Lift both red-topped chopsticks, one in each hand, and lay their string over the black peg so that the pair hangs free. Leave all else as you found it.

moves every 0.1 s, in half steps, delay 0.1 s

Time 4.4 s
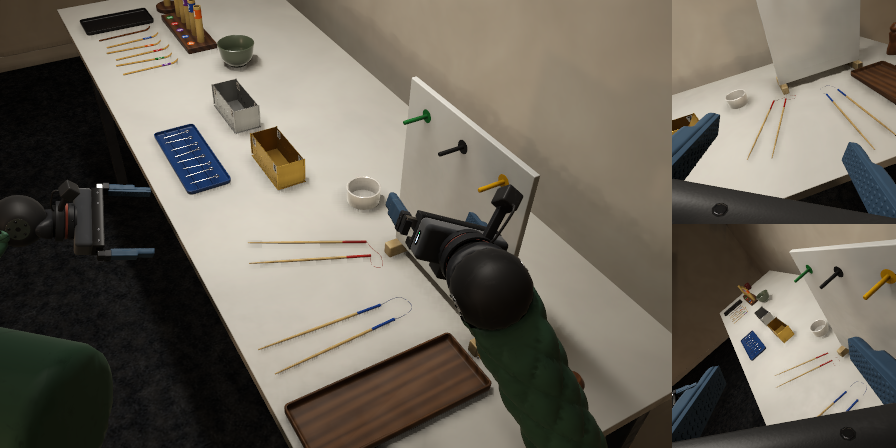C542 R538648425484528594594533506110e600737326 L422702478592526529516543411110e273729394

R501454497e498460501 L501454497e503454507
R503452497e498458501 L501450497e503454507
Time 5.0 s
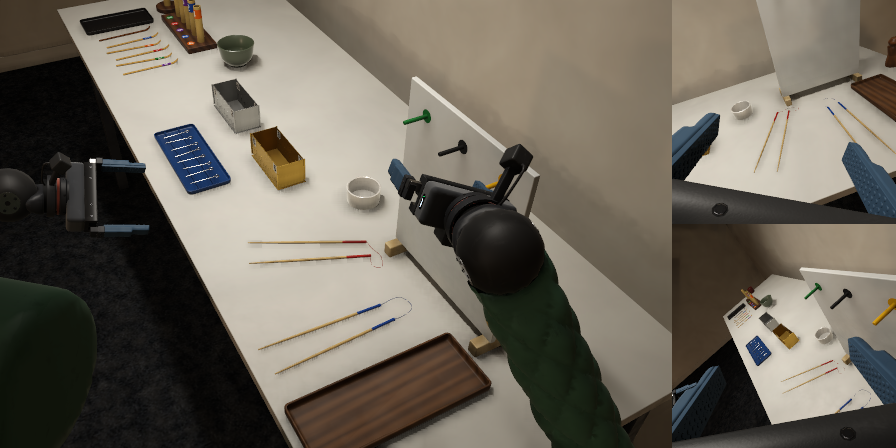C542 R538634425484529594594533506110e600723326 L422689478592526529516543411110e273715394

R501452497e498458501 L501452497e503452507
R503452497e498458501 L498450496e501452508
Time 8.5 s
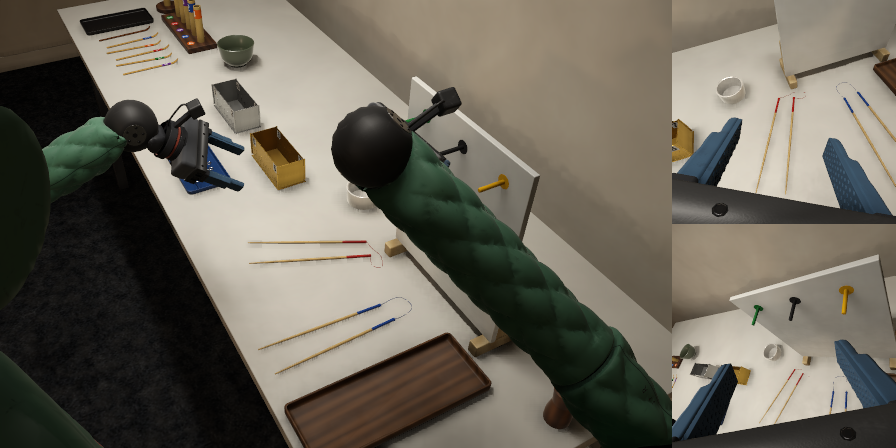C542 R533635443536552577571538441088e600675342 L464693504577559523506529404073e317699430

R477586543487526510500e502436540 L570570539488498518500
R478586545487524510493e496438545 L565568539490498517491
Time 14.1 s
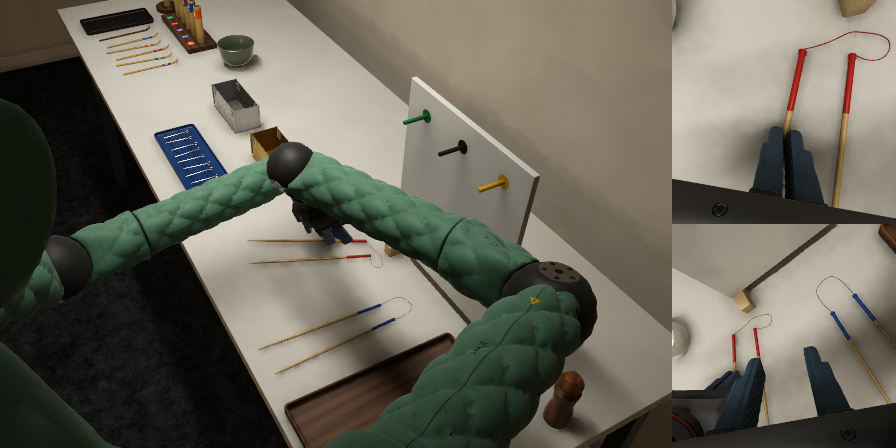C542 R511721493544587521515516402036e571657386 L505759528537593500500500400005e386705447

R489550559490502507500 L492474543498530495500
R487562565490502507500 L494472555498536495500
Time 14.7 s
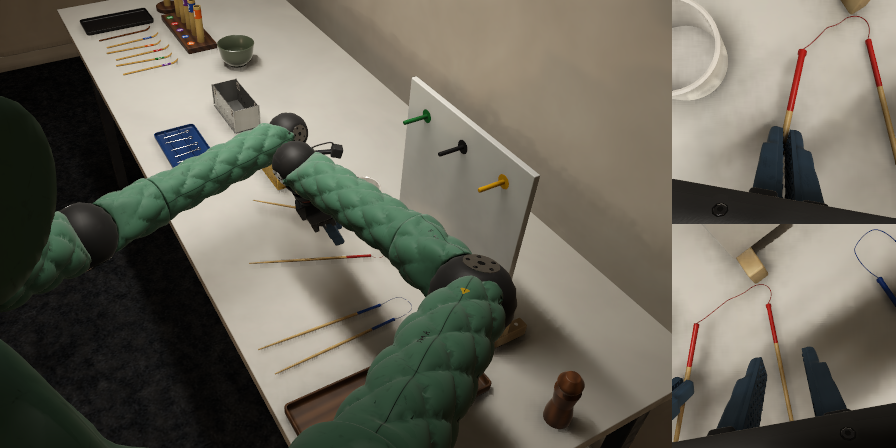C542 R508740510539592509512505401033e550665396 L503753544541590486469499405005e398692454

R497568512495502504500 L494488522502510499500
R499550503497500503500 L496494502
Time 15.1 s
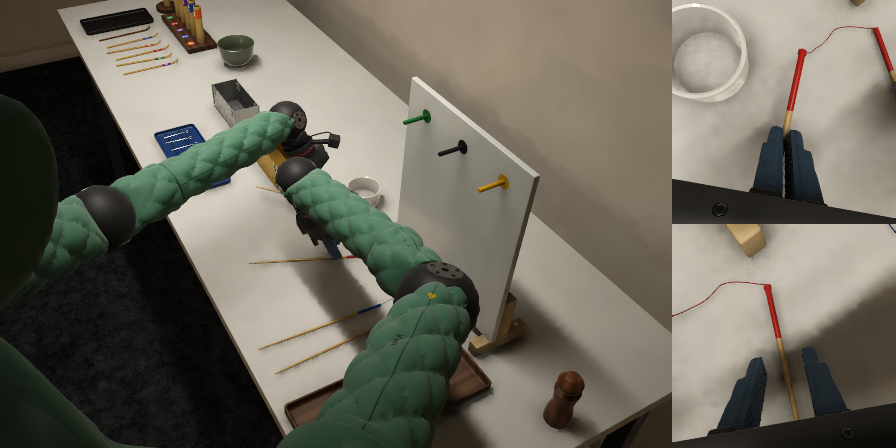C542 R507756514537593504511500401033e539671399 L502751551541590482459500409004e406685457

hold
hold
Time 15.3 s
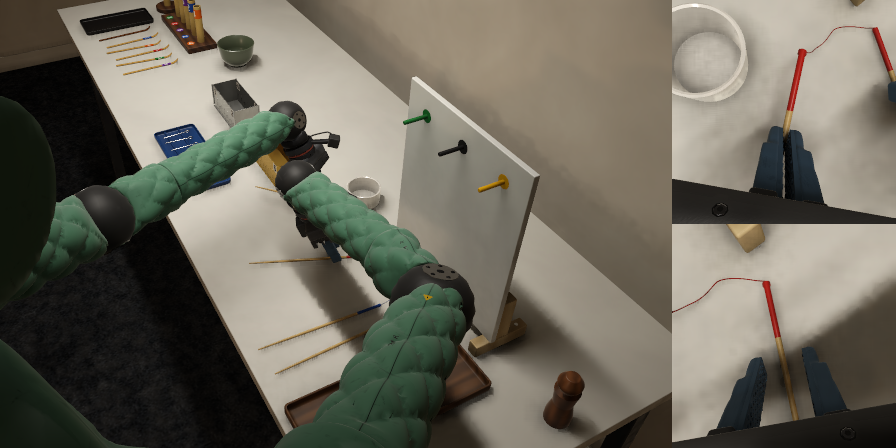C542 R507757514537593504510500401033e538672399 L502751551541590482459500409004e406685457

hold
L498494496
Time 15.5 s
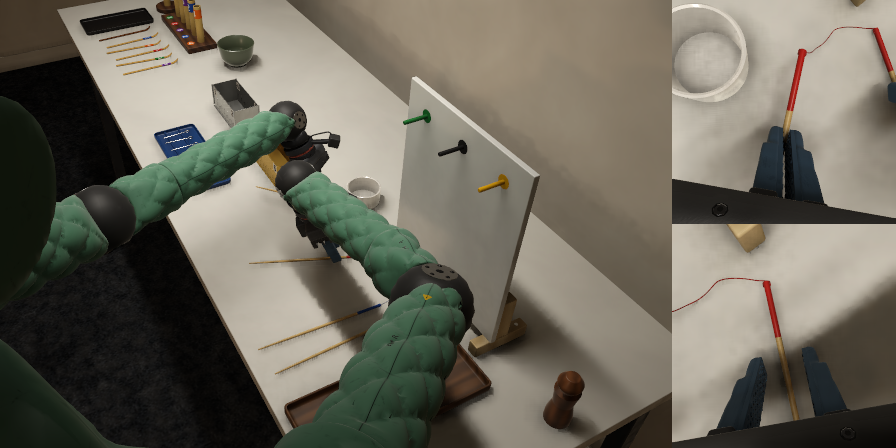C542 R507757515537593504510500401033e538672399 L502752551541590482459500409004e406685457

hold
R500498496
R500504496
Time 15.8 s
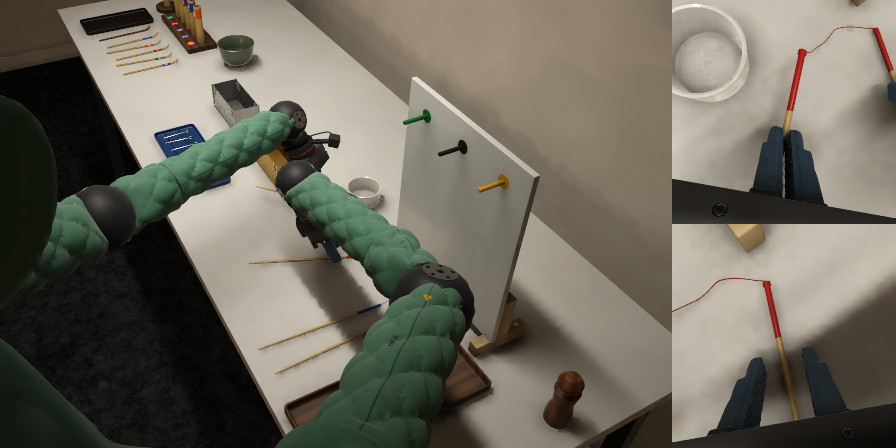C542 R507757515537593504510500401033e538672399 L502751551541590482459500409004e406685457

R500508496
R500508496
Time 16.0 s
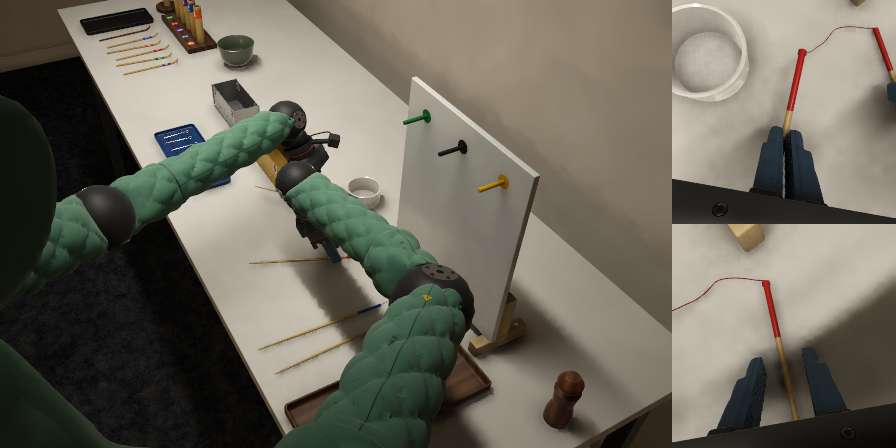C542 R507758514537593504510500401033e537673399 L502751551541590482459500409004e406685457

R501508497
R501506497
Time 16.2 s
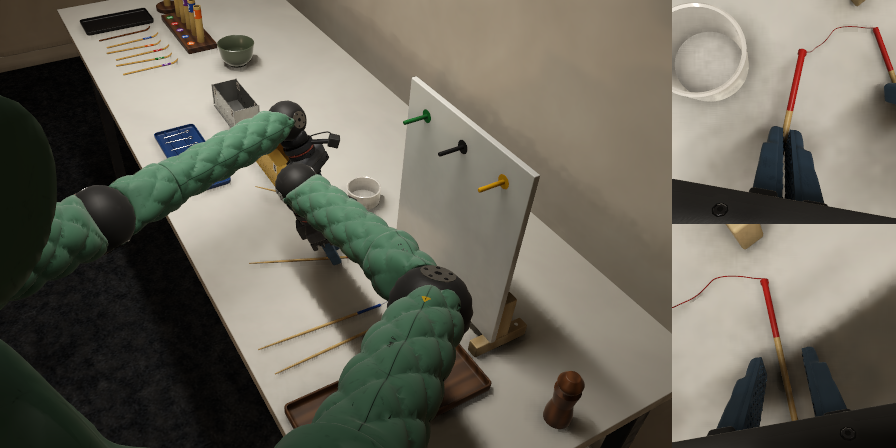C542 R507759514537593504510500401033e537673399 L502751551541590482459500409004e406685457

R499506498
R498504496
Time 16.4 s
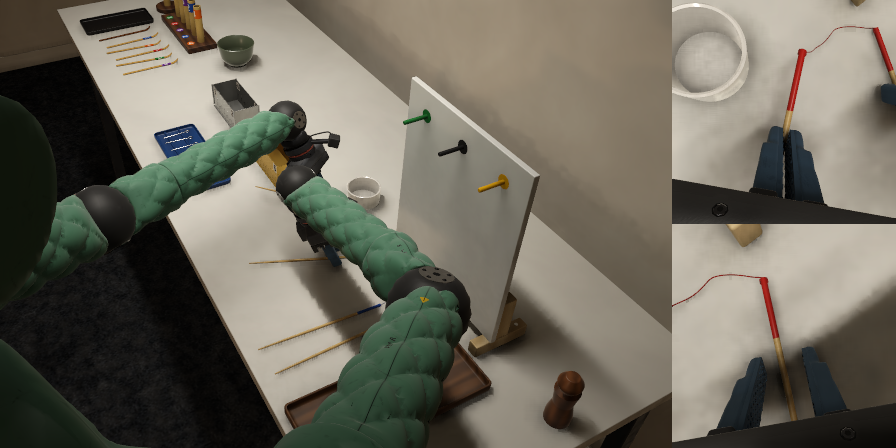C542 R507760514537593504510500401033e536674399 L502751551541590482459500409004e406685457

R500496496 L499492492
hold
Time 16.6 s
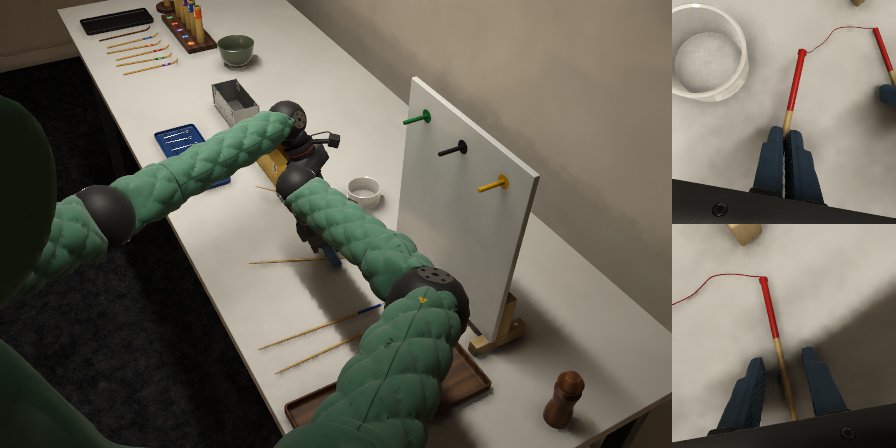C542 R507760514537593504510500401033e536674399 L502751551541590482459500409004e406685457

hold
hold
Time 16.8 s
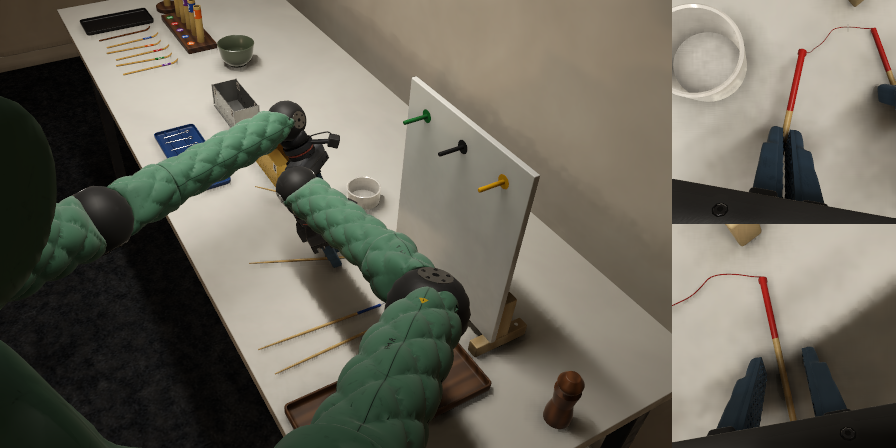C542 R507760514537593504510500401033e536674399 L502751551541590482459500409004e405685457

hold
hold
R499496498500500500467
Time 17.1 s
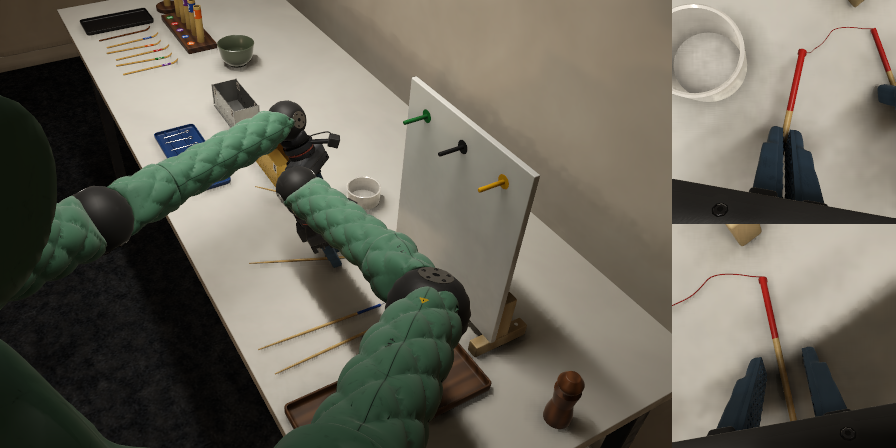C542 R507760514537593504510500401033e536674399 L502751551541590482459500409004e405685457

hold
hold
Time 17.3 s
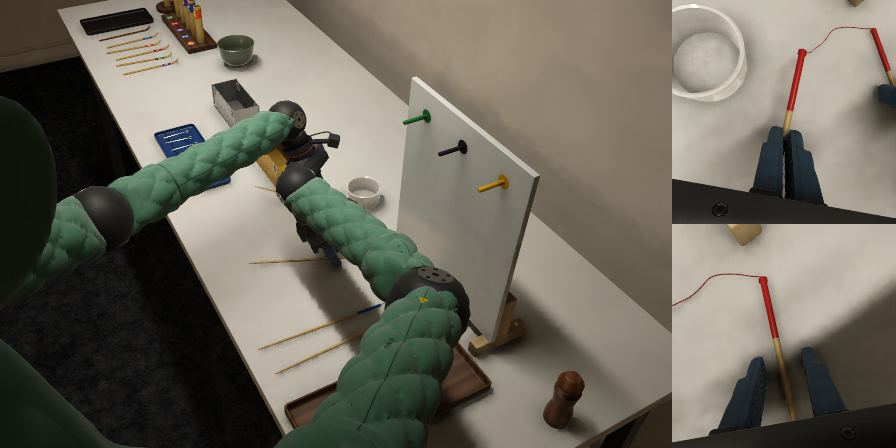C542 R507760514537593504510500401021e536674399 L502751551541590482459500409004e405685457

R500496496
hold
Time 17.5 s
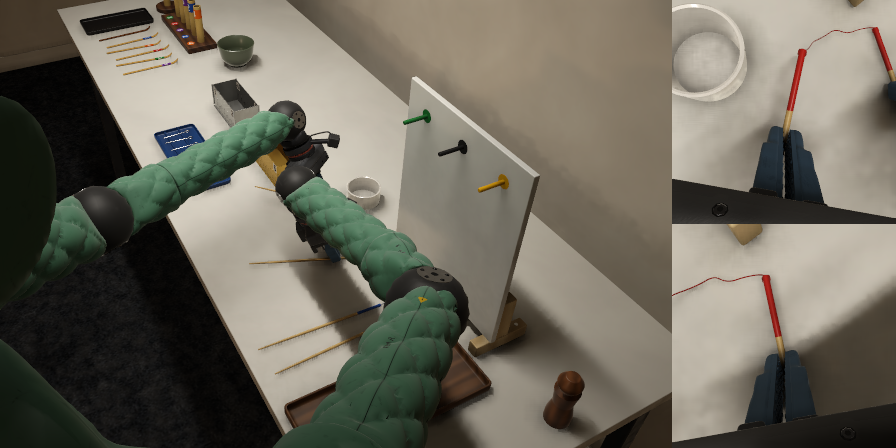C542 R507760514537593504510500401005e536674399 L502751551541590482459500409004e405685457

hold
hold
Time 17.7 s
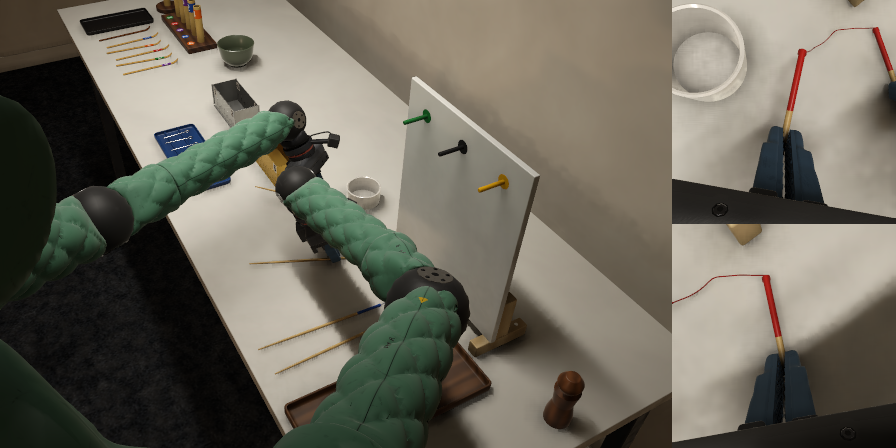C542 R507760514537593504510500401004e536674399 L502751551541590482459500409004e405685457

hold
hold
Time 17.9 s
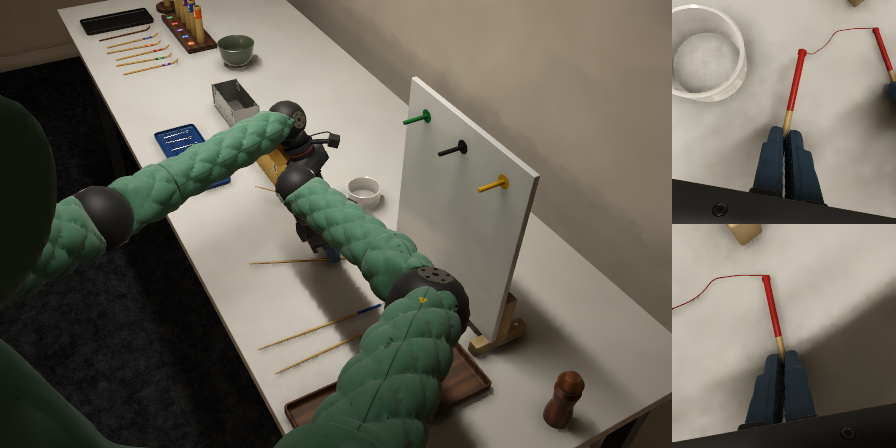C542 R507760514537593504510500401004e536674399 L502751551541590482459500409004e405685457

hold
hold
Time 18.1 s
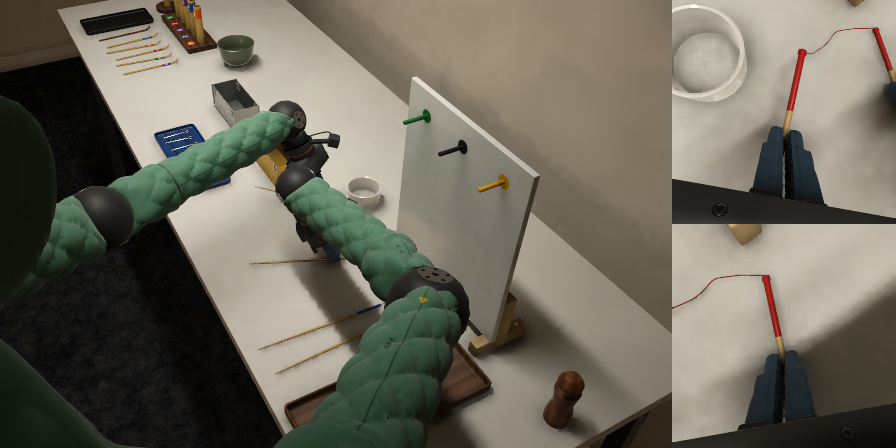C542 R507760514537593504510500401004e536674399 L502751551541590482459500409004e405685457

hold
hold
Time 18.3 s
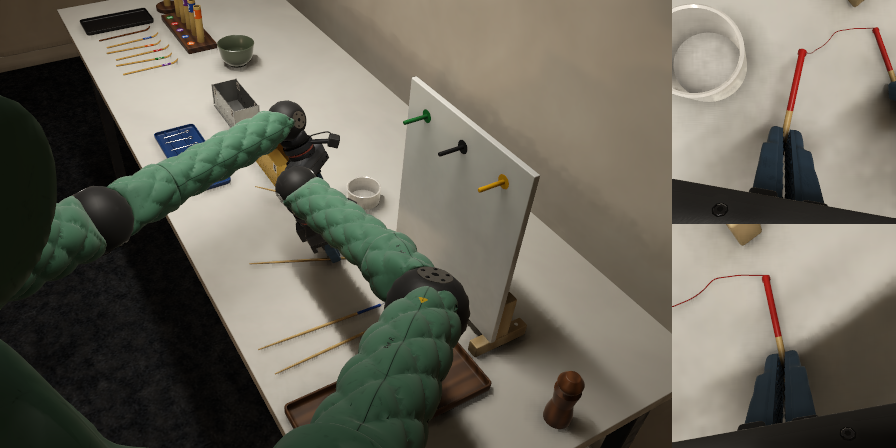C542 R507760514537593504510500401004e536674399 L502751551541590482459500409004e405685457

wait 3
R500486491502492504500 L498488496499500498500
R500474485503482507500 L496480495498500496500
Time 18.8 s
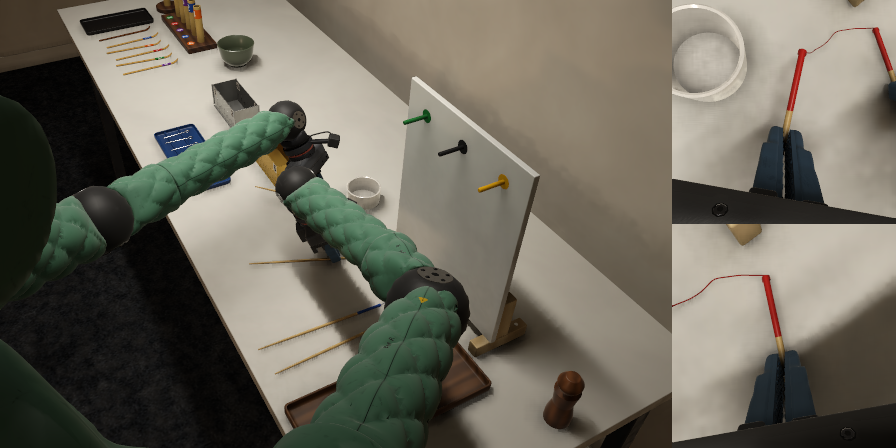C542 R507760514537593504511500401004e536674399 L502751551541590482459500409004e405685457

R503460477505472511500 L495472493499498494500
R501454471506468513500 L494468492499498492500
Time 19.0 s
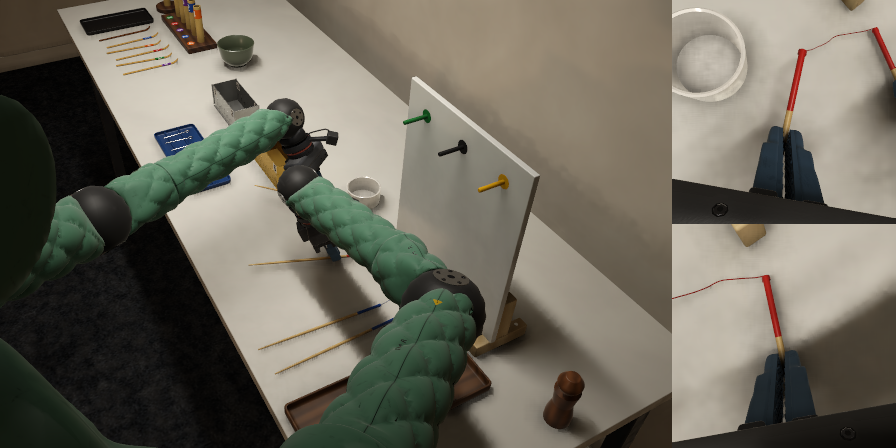C542 R507757513534594508519502402004e541673397 L501749551542589481459500409004e404685457

R502452471508466514500 L492466491496498491500
R504452470509464516500 L492466491496498491500
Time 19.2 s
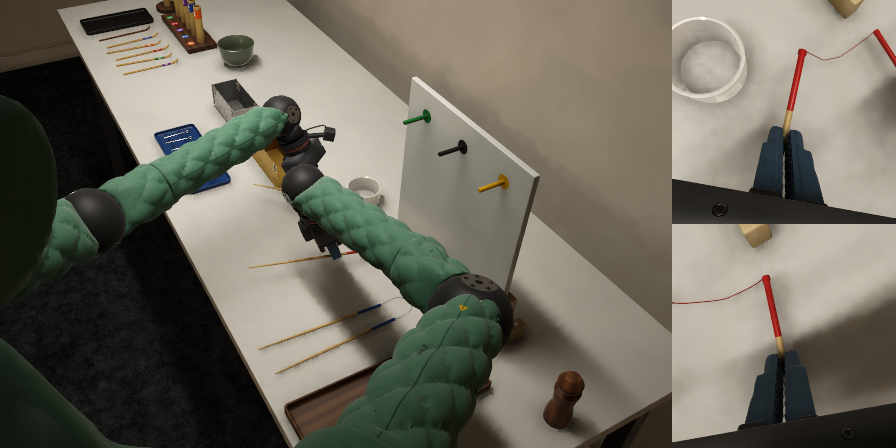C542 R507753510528595514530505405004e550672394 L501746550545587481460501408004e401687457

R507454471511464515500 L493468490496498491500
R507454471512464512500 L493466490498498490500
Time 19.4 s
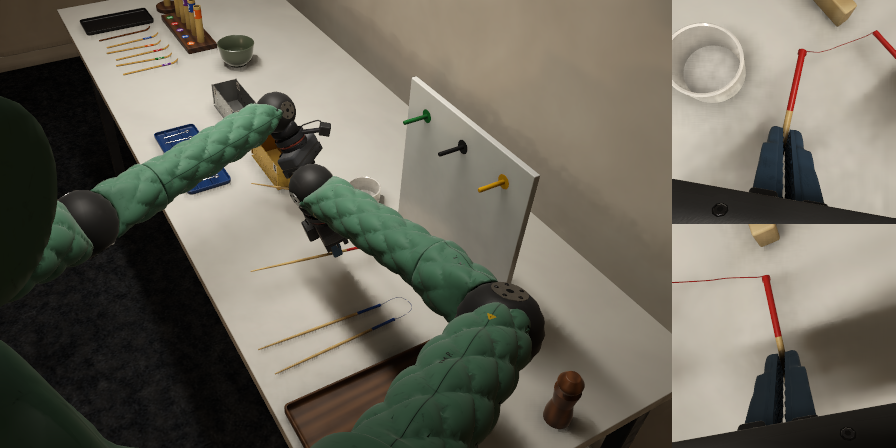C542 R507748507521596521542511410004e558670389 L500743549548586480461501408004e398688457

R509454470512464512500 L491466489498498490500
R508454468513466514500 L492466486496498491500
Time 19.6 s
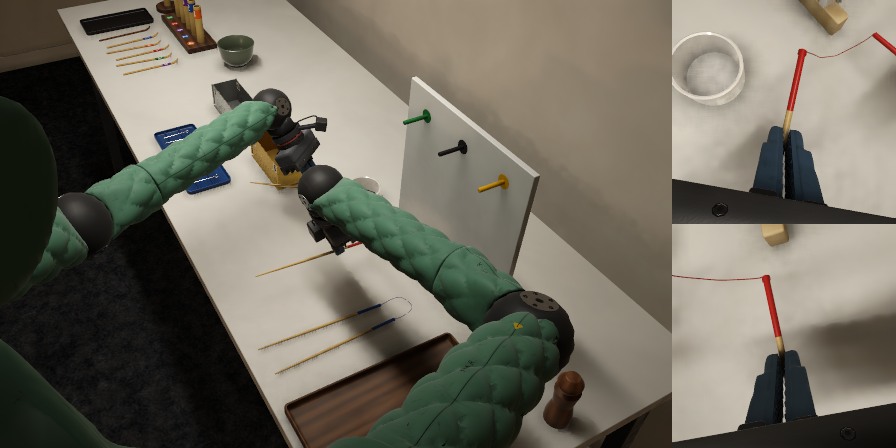C542 R508744504514595528553517417004e566669384 L499740549551584480462501408004e396689457

R512456468515466515500 L494464485495498489500
R512458467517466514500 L495464485495498489500
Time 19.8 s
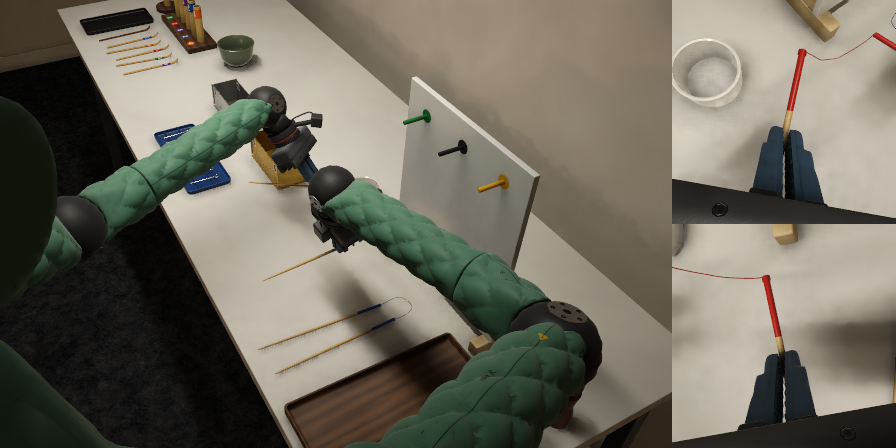C542 R509739501506594533561523424004e573668379 L498736547554582479462501407004e393690456

R512460468518466512500 L494468481497498488500
R512462468518468512500 L494468481497500488500
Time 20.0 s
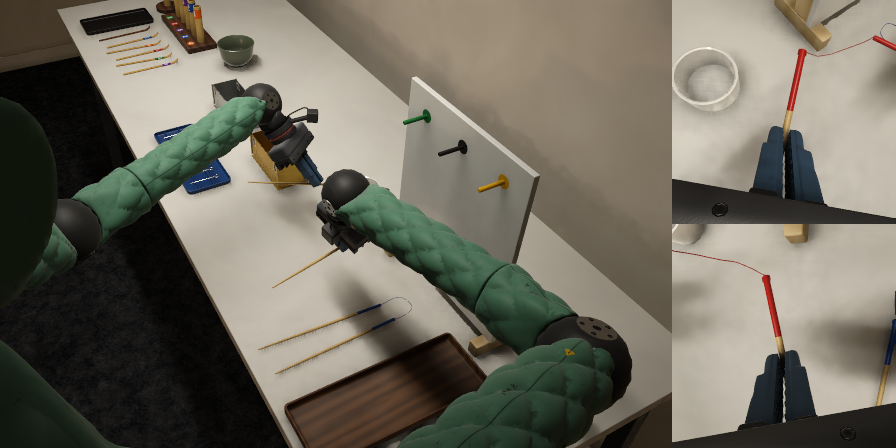C542 R510735498497592540569531434004e580668372 L498733546557579478463501407004e390691456

R512462468521468513500 L493466479494498487500
R512462468522468515500 L495464478494498487500e497502499
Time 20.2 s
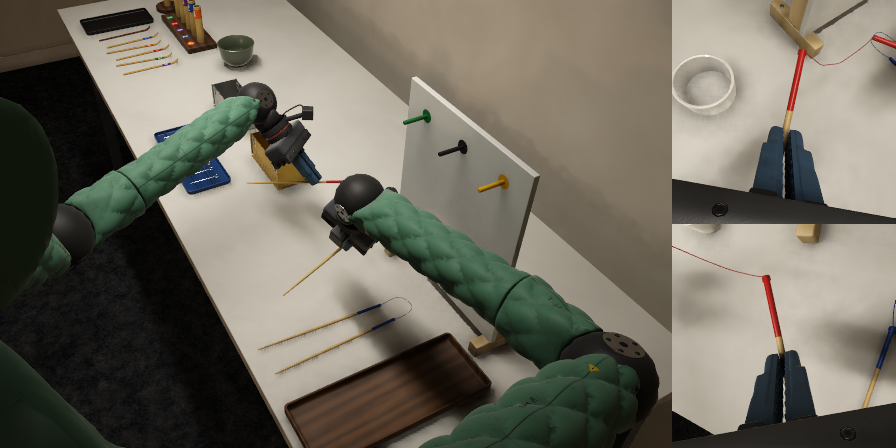C542 R511731495489589545575537445004e586668366 L497730544560576477463502407004e387693455

R513464466523470514500 L495468474496498486500
R513468466523472512500 L495466474496498486500
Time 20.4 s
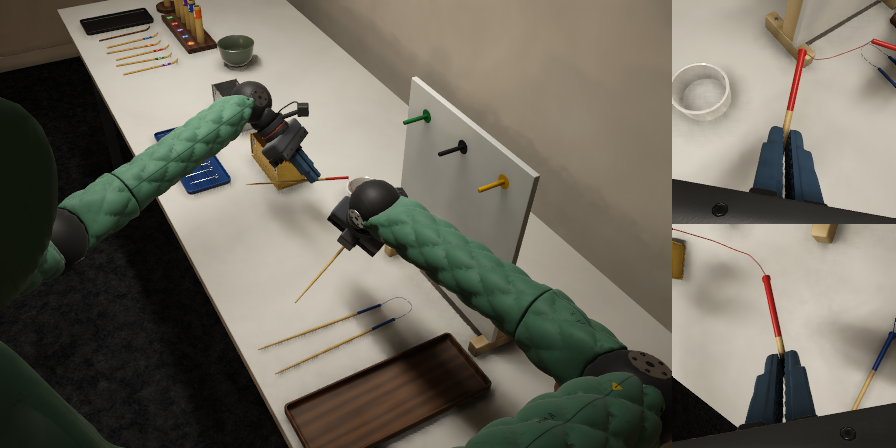C542 R513728492479584550578545457004e591668360 L496727542564573477464501407004e384695454

R513468466525472513500e535506445 L495466469494498485500
R512466467527472512500 L496466467494498485500
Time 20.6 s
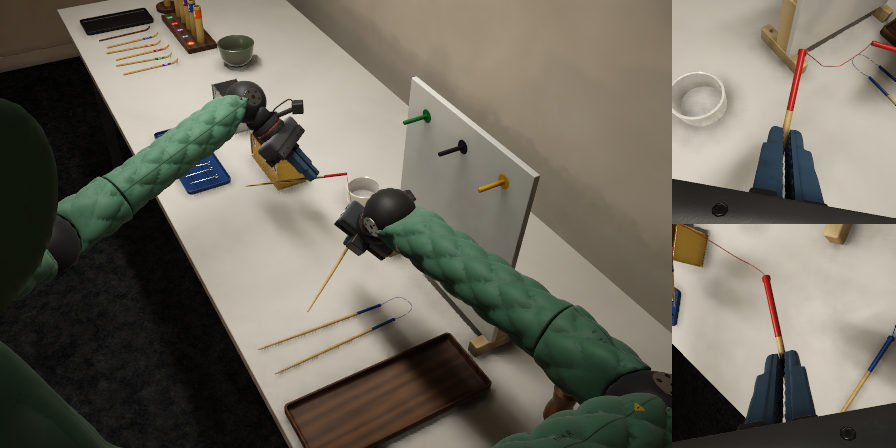C542 R514725489473580553580550466004e596669353 L496725540567571476465502406004e381697453

R512470467529474511500 L498466466494498485500
R511472465531476511500 L499468463495498483500
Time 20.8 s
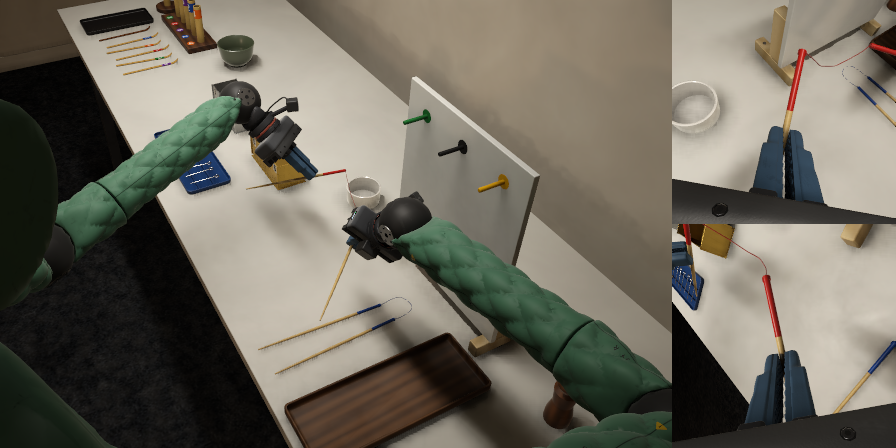C542 R515721485462572559580557482004e600669346 L495721536571566475466501406004e378699451

R511472465533480510500 L498466461495496483500
R508470464533482510500 L501468458493496484500
